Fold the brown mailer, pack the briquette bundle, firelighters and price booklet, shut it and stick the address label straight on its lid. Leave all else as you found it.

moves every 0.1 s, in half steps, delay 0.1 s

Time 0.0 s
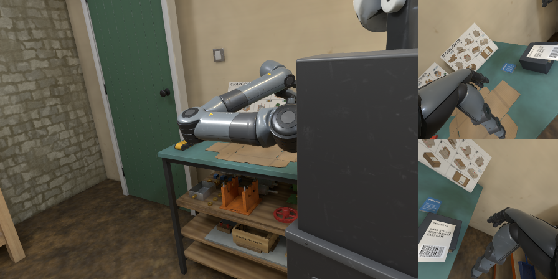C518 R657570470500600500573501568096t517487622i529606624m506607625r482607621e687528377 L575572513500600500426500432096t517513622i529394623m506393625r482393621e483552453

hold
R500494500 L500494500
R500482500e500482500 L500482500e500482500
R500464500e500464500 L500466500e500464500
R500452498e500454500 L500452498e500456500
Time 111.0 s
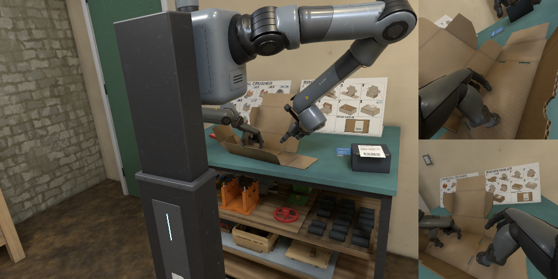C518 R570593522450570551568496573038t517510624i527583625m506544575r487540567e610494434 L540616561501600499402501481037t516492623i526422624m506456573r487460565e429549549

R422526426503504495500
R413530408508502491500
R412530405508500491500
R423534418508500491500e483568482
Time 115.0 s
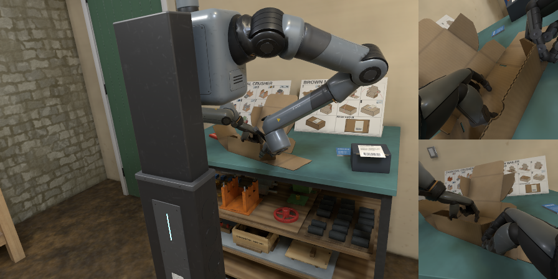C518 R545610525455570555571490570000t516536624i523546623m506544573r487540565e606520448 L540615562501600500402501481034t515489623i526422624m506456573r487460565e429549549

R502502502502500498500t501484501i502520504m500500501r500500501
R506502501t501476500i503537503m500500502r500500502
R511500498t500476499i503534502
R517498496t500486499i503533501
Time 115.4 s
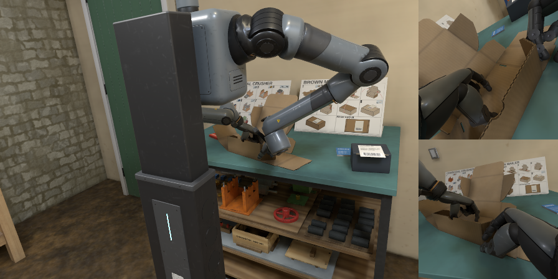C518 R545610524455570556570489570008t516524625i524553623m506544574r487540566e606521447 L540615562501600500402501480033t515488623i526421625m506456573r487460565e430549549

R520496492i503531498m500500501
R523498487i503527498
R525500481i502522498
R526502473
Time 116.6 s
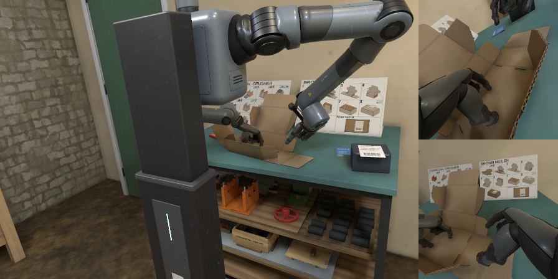C518 R579596526451573547571502571038t516510624i527585625m506544575r487540566e611492437 L540615562501600500402501480033t515487623i527419625m506456573r487460565e430549549

R597512592495500513500i500499500e503496582
R586530584495500513500e497526571
R569554570493502513500
R540568552493502513500
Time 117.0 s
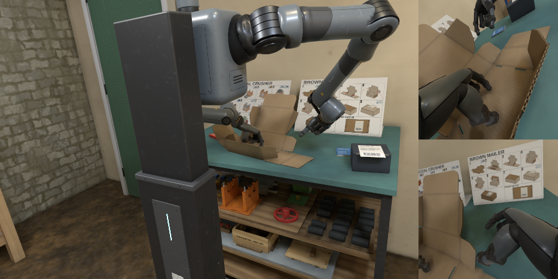C518 R599599545444570545570512571037t516510624i527583625m506544575r487540566e611494451 L540615562501600499402501481033t515487623i527419625m506456573r487460565e430549549

R512568537496502511500
R482558529496502507500
R462544523
R470524514
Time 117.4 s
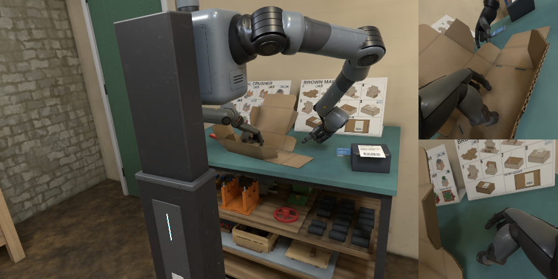C518 R602612554438566542569521569037t516510624i527583625m506544575r487540566e608510458 L540615562501600500402501481033t515487623i527420625m506456573r487460565e430549549

R489510504
R500504500498500500500
hold
hold
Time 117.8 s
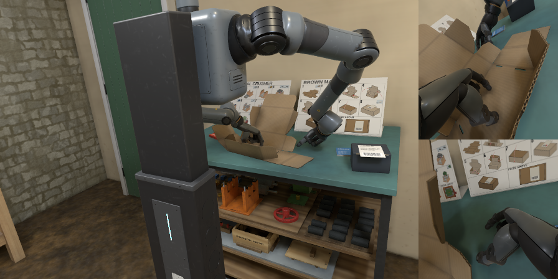C518 R599615555438567542569521569037t516510624i527583625m506544575r487540566e607510462 L540615562501600500402501481033t515487623i527419625m506456573r487460565e430549549

hold
hold
R500502500
hold
hold
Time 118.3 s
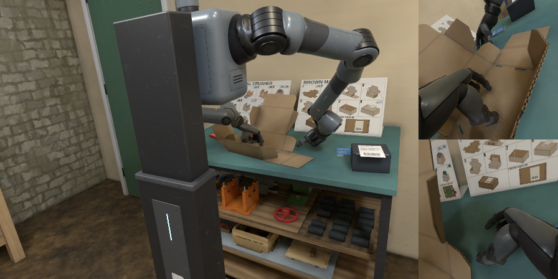C518 R598615555438567542569521569037t516510624i527583625m506544575r487540566e607510462 L540615562501600500402501481033t515487623i527420625m506456573r487460565e430549549

hold
R493504513500506502500t500502500i499495500
R486506517500512502500
R469504500494510507500t500502500i499495500
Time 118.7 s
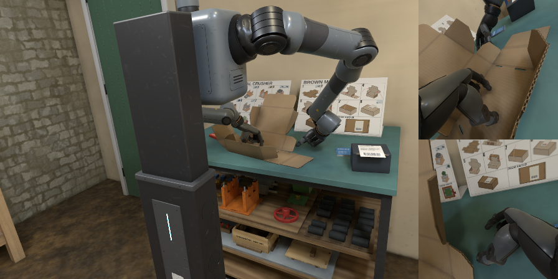C518 R597615557439566544571522567035t516511624i527580625m506544575r487540566e607510463 L540615562501600500402501481033t515487623i527420625m506456573r487460565e430549549

R454498478491504514500t500502500i499495500
R445488472494502519500t500503500i499495500
R441482479500504520500t500503500i499495500e506482491
R442482496508506520500t500504500i499495500e503502486
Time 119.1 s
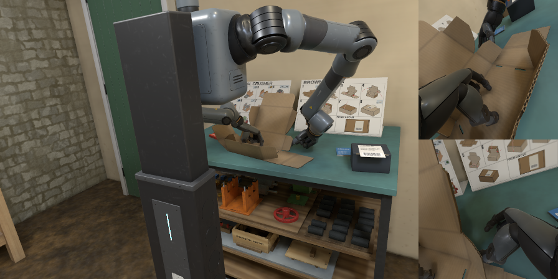C518 R587613552434561544571532563028t516515624i526574625m506544575r487540566e607505466 L540615562501600500402501481033t516487623i527420625m506456573r487460565e430549549

R441488508514506519500t501504500i500494500e501528478
R453496519515508516500t501504500i499494500
R466500525514506511500t501504500i499494500
R478502526512504503500t501504500i499494500
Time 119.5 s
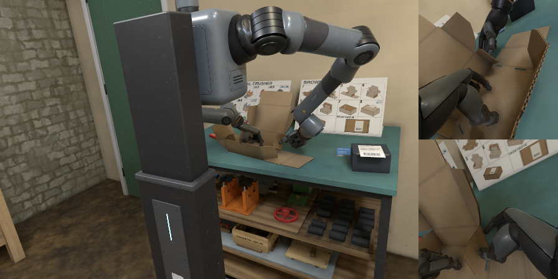C518 R576610555430548553570534562019t516521624i525567625m506544575r487540566e608508463 L540615562501600500402501481033t516487623i527420625m506456573r487460565e430549549

R483504521509502496500t501505500i499494500
R486502516508500491500t501505500i500500499
R490502510508500491500t501503499i500495498m500500499
R492502507508500490500t501508498i499490496m500500497r500500498
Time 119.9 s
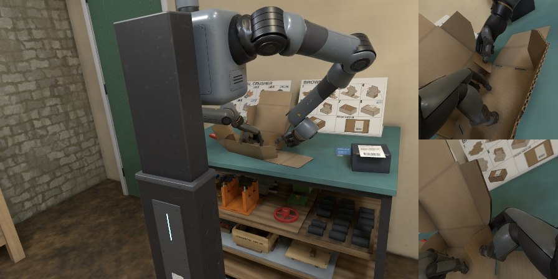C518 R572610558432547557572527564012t516526624i525564625m506544575r487540566e606513464 L540615562501600500402501481033t516487623i527420625m506456573r487460565e430549549

R495504505508500490500t502512497i499484495r500500497
R497504505510500490500t502513497m500500497
R499506504508500491500t501511497i499490497m500500497r500500497e497520487
R502506502508500491500t500509497m500500497r500500497
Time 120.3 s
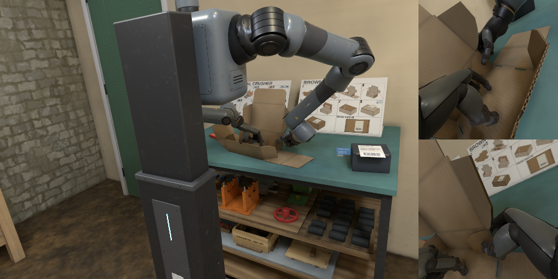C518 R571611559436548560574517565000t517533622i524553622m506544572r487540564e605515464 L540615562501600500402501481033t516487623i527420625m506456573r487460565e430549549

R502506500508500491500t500508498i500494499m500500497
Rt500508498i500493498m500500497r500500497
R500506500500500498500t499509497i499492497m500500497
Rt499510497i499490496m500500497r500501497
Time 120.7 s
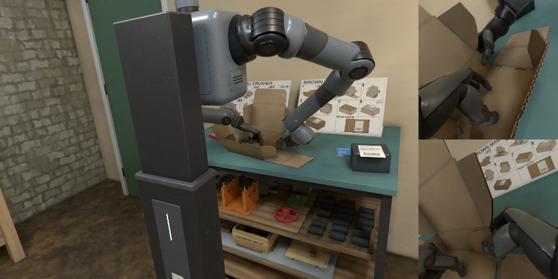C518 R572611559438548562574511566000t518534622i524553623m506544568r487540560e605518462 L540615562501600500402501481033t516487623i527419625m506456573r487460565e430549549

Rm500500497
Ri499491497r500501498
Ri499491497m500501498r500501499
R502506502t499508498i499493498
Rt500503499i500498499m500500501
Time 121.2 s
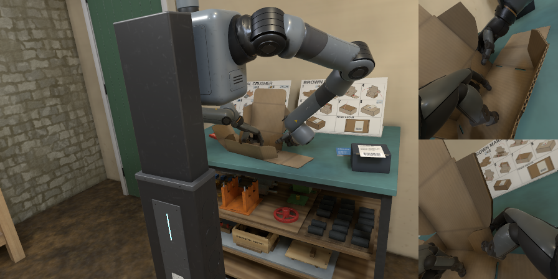C518 R572611559438548562574511566000t517534622i524553623m506544564r487542557e605518461 L540615562501600500402501481033t516487623i527419625m506456573r487460565e430549549

R504506501498500502500t500499500i500501500r500499501
R507504497i500501500
R510502492t499498500i500502500
R515500487t500498500i500502499
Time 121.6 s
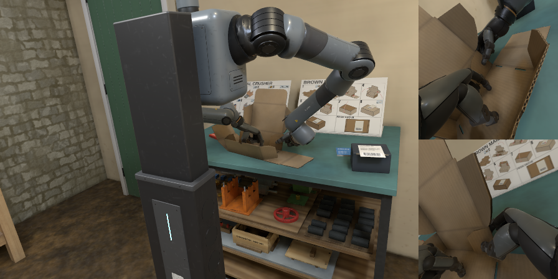C518 R572611559438548562574512566001t518532622i524555624m506544565r487541558e605518461 L540615562501600500402501481033t516487623i527419625m506456573r487460565e430549549

R518500481498500500500t500494500i501507499m500500501r500500501
R523498480495500497500t500487500i502516500m500499505r500499505
R525498479490498492500t499479500i502524500m500500506r500499506
R529498480486496489500t500482501i502521501m500500506r500500506
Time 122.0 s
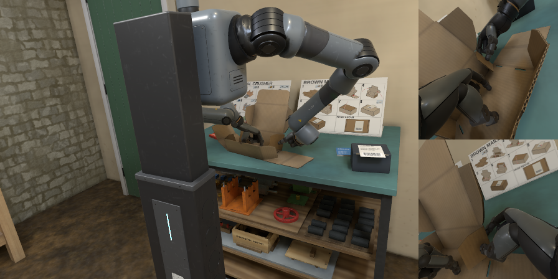C518 R575611555438550561574513566012t517526622i525564623m506544567r487540559e606516458 L540615562501600500402501481033t516487623i527419625m506456573r487460565e430549549

R528492475485496484500t500491501i501511501m500500505r500500504
R508462453496498481500i500503501
R483430425505498477500m500500502
R466420409496490472500r500500501
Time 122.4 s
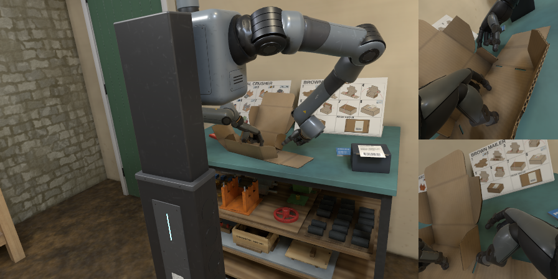C518 R580607548443561556574509566038t517510623i527583625m506543574r487540566e609506456 L540615562501600499402501481033t516487623i527420625m506456573r487460565e430549549

R462428412484482472500e506398460 Le501504494
R474458447485486483500
R491488484493494494500
R500502500 L493528496
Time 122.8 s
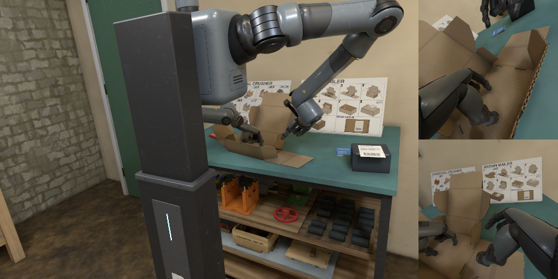C518 R574593530452574547570500572037t517510624i527583625m506544574r487540567e611488447 L540615562501600500402501481033t516487623i527419625m506456573r487460565e430549549

hold
hold
hold
R498506510510504521500t500494500i501506500 L493526496
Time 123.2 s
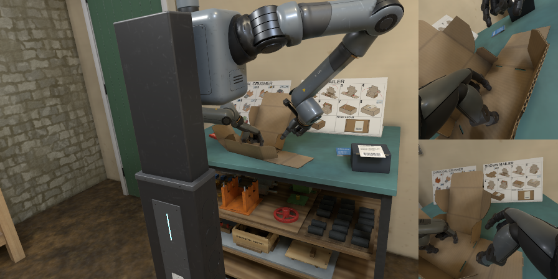C518 R574593530451574546569500572037t517510624i527583625m506544574r487540567e611488447 L540615562501600500402501481033t516487623i527420625m506456573r487460565e430549549

R492512517522510541500t500492500i501508500
R491516514526514551500
R488516516528514551500
R487514524525512544500
